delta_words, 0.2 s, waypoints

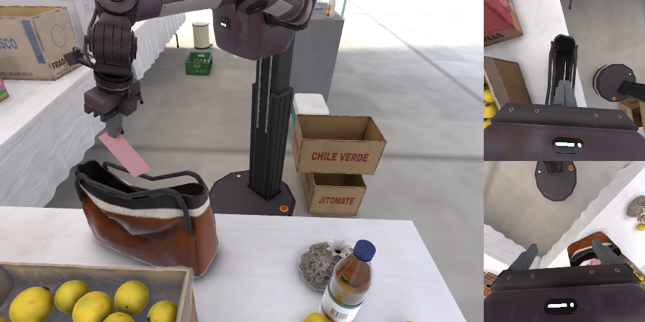R -151 138 892, 0 100 0, 68 0 -73, 110. L -283 361 556, -29 95 12, 38 0 93, 0. Camera 746, 1 62 78, 100 -1 0

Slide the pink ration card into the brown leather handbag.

R right 0 tipaway 0 L left 7 down 36 tipaway 0
